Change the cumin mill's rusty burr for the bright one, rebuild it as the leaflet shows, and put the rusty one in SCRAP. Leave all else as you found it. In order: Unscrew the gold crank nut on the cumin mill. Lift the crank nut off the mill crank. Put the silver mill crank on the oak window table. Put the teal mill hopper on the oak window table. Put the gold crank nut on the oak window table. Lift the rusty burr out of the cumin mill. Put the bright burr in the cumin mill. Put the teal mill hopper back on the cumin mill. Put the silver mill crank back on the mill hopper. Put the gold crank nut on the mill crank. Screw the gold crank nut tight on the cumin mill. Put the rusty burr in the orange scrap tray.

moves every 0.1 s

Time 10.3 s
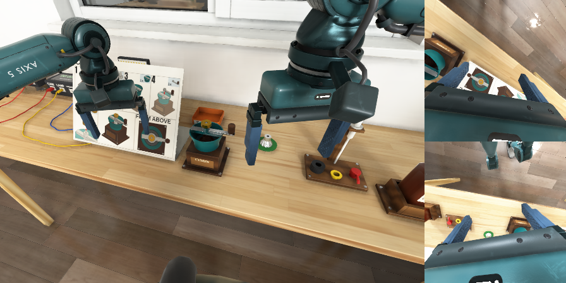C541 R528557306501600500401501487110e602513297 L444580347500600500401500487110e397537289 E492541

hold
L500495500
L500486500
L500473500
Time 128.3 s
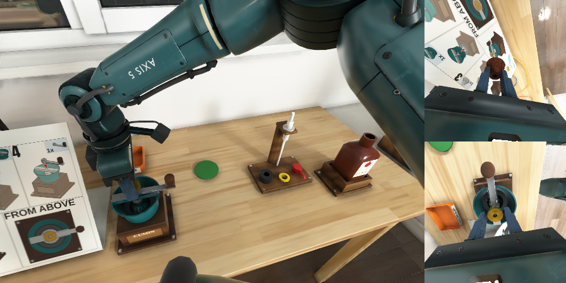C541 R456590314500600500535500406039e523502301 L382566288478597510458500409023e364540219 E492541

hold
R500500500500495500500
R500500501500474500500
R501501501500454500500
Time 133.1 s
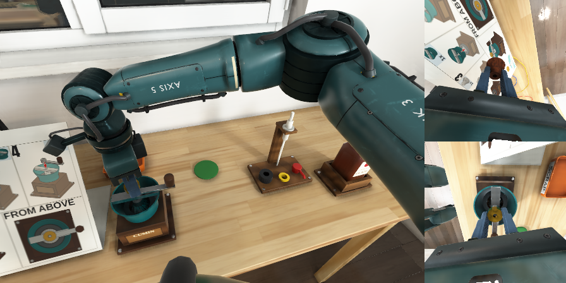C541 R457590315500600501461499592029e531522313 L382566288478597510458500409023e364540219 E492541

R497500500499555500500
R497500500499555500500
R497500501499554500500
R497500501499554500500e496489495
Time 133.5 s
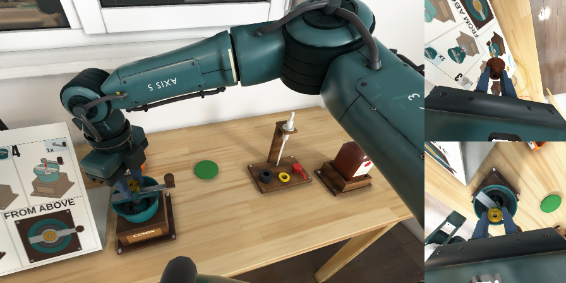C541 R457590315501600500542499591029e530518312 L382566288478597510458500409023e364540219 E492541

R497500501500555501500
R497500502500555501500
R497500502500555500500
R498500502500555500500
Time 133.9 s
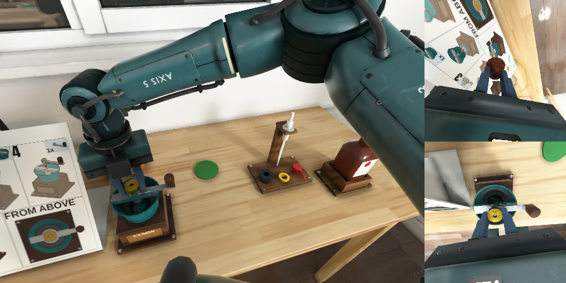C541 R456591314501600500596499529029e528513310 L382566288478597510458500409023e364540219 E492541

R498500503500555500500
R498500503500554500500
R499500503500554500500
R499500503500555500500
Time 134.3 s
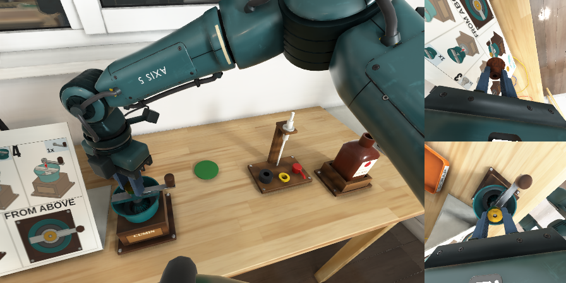C541 R456591314500600500586500449029e526509307 L382566288478597510458500409023e364540219 E492541

R499500503500555500500
R500500503500555500500
R500500502500541499500
R500500502500518499500
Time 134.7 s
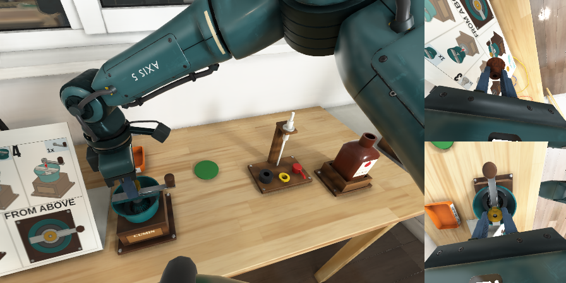C541 R456591315500600500536500407029e524504303 L382566288478597510458500409023e364540219 E492541

hold
hold
R500500500500500500500
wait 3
R500500500500500500510
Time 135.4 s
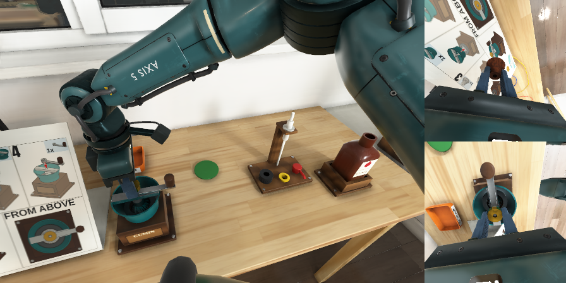C541 R456591314500600500535500406029e524504302 L382566288478597510458500409023e364540219 E492541

hold
hold
hold
R500500500500497500500
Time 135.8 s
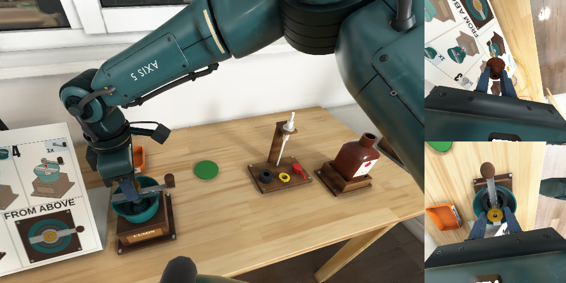C541 R456591314500600500535500406039e524504302 L382566288478597510458500409023e364540219 E492541

R500500501500478500500
R501500502500457500500
R501500501500448500500
R500500500501446500500
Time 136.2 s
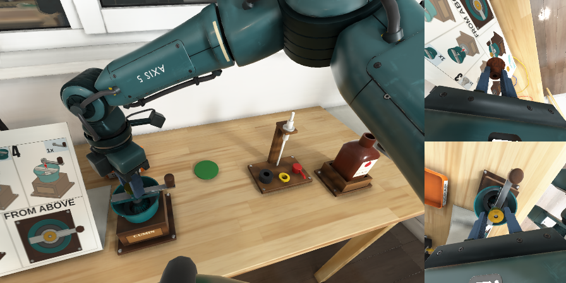C541 R456591315500600500584500446039e526508306 L382566288478597510457500409023e364540219 E492541

R500500500501446500500
R500501500500445500500
R500500500500445500500
R500500500500446501500
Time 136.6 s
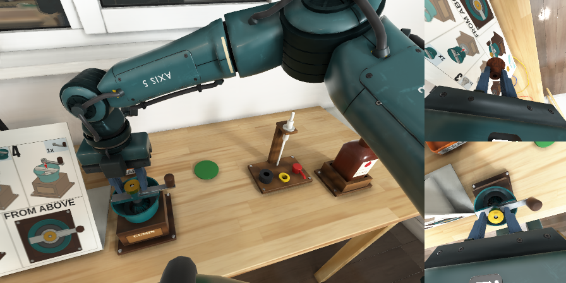C541 R456591315500600500599500516039e528513309 L382566288478597510458500409023e364540219 E492541

R500500499500446501500
R500500500500446500500e502509504
R500500500500446500500
R500500500500446500500
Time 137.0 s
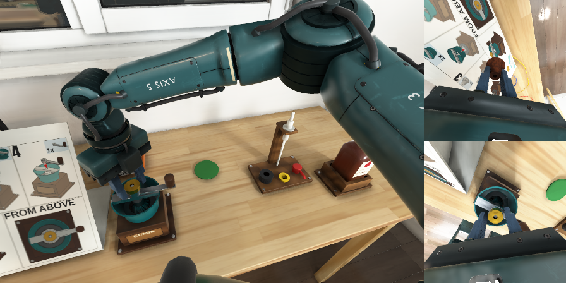C541 R456591315500600500545500589039e530518312 L382566288478597510458500409023e364540219 E492541

R500500500501446500500
R500500500500445501500
R500500500500445500500e501506502
R500500500500445500500
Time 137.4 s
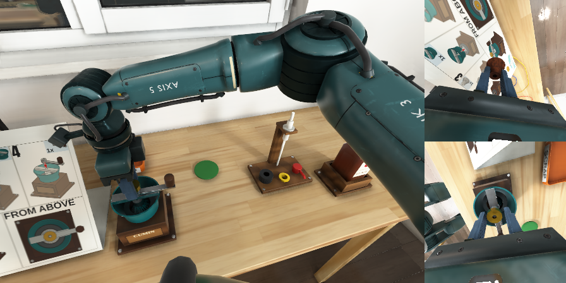C541 R456591315500600500464500593039e530522313 L382566288478597510458500409023e364540219 E492541

R500500499500446500500
R500500500500446501500
R500500500500446501500
R500500500500445500500
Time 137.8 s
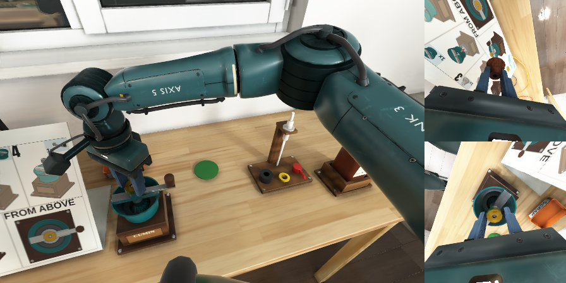C541 R456591315500600500407500536039e531525314 L382566288478597510458500409023e364540219 E492541

R500501500500445500500
R500500500501446500500e501504501
R500500500501446500500
R500500500500445500500
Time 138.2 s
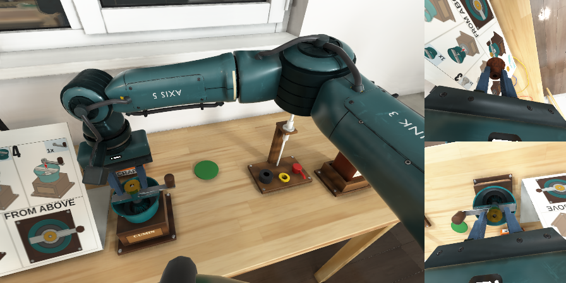C541 R456591315500600500411500455039e531528315 L382566288478597510458500409023e364540219 E492541

R500500500500446500500
R500500500500448500500
R500500500500466500500
hold
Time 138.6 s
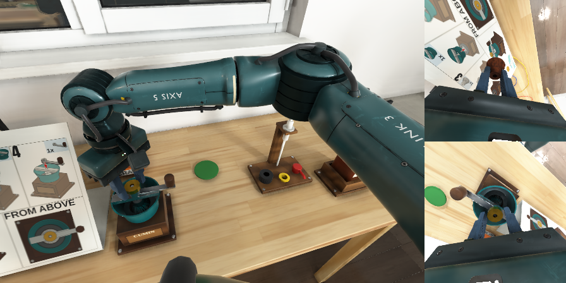C541 R456591315500600500452500412039e531531315 L382566288478597510458500409023e364540219 E492541

hold
R500500500500500500500
hold
R500500500500500500461
hold
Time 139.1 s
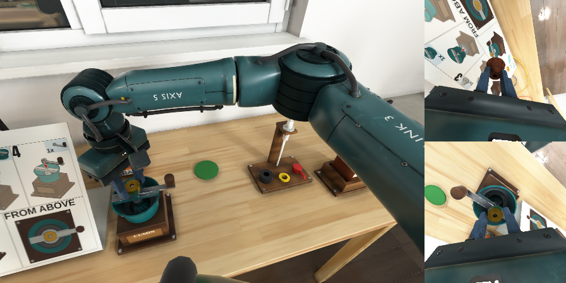C541 R456591315500600500453500412032e531531315 L382566288478597510458500409023e364540219 E492541

hold
hold
R500500500500503500500
R500500500500521500500e500494499
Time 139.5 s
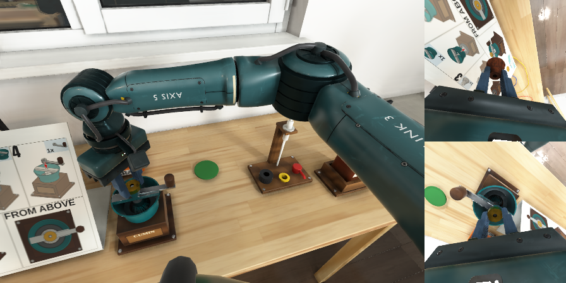C541 R456591315500600500448500415029e531531315 L382566288478597510458500409023e364540219 E492541

R500500500500542500500
R500500500500552500500
R500500500500555500500
R500500499500555500500
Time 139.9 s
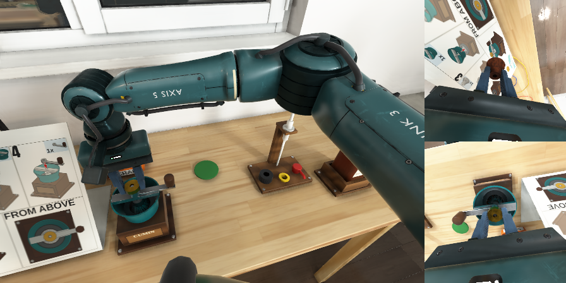C541 R456591315500600500406500467029e531528315 L382566288478597510458500409023e364540219 E492541

R499500499499555500500
R499500499499555500500
R499500499499554500500
R498500499499554500500
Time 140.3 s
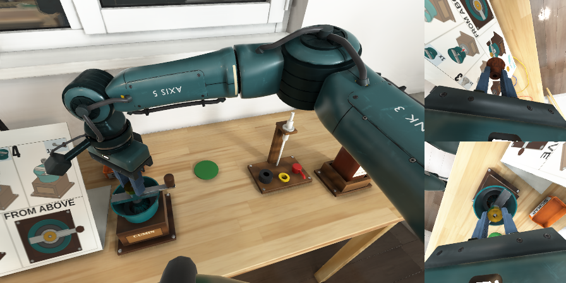C541 R456591315500600501412500548029e531525314 L382566288478597510458500409023e364540219 E492541

R498500499499555500500
R498500499499555500500e496489496
R497500500499555500500
R497500500499554500500
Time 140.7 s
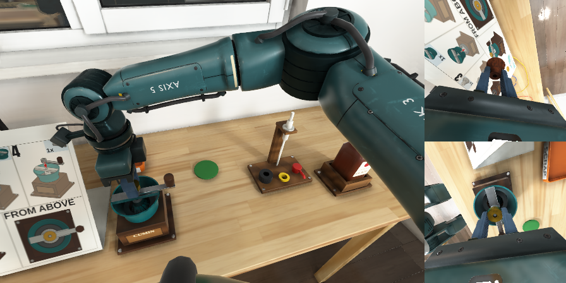C541 R457591315500600501487499599029e530521313 L382566288478597510458500409023e364540219 E492541

R497500500499553500500
R497500501499541500500
R497500501500526501500
R497500501500519501500
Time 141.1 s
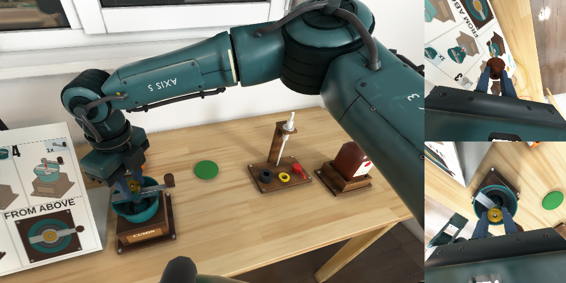C541 R457591315501600500541500591029e530518312 L382566288478597510458500409023e364540219 E492541

R497500502500518501500
R497500502500518501500
R497500502500520501500
R497500502500532501500
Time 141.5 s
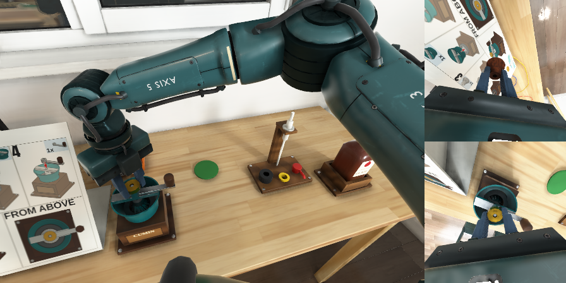C541 R457591314501600500567500574029e529517311 L382566288478597510458500409023e364540219 E492541

R497501502500546500500
R497501502500553500500
R498501503500555500500
R498501503500555500500
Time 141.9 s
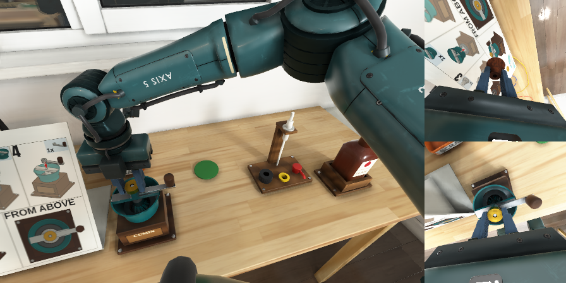C541 R456591314500600500600500503029e528513310 L382566288478597510458500409023e364540219 E492541

R498501503500555500500
R499501503500554500500
R499501503500555499500
R500501503500555499500
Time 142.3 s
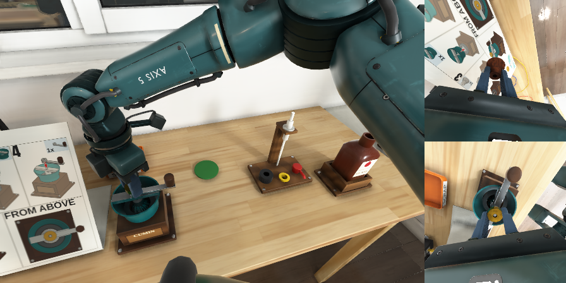C541 R456591314500600500569500428029e526508306 L382566288478597510458500409023e364540219 E492541

R500501503500552499500
R500501502500534499500
hold
R501501502500502499500
